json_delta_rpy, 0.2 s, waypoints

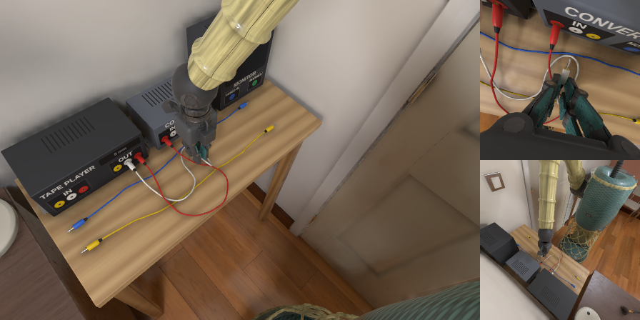R 665 -95 54, 3 -1 -100, 0 -100 1, 10. Camera 326 152 679, 34 -42 -84, -68 -73 9

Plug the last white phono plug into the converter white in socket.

{"arm": {"position": {"x": 5.9, "y": 2.4, "z": -7.3}, "rotation": {"roll": 0.0, "pitch": 0.5, "yaw": 0.7}, "grip": 0.00}}
